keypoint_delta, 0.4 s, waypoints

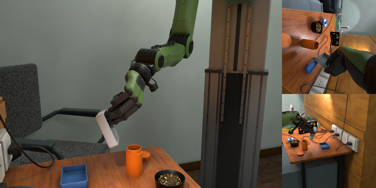R -83 180 588, -78 58 -22, 34 10 -93, 0, tips 16 39 124, 24 58 126, 6 51 125, -10 43 56. Camera 323, 0 20 98, 100 0 0

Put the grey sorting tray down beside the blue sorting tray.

R465495490558560535546554532t499506498i500499500m500495497r500500500
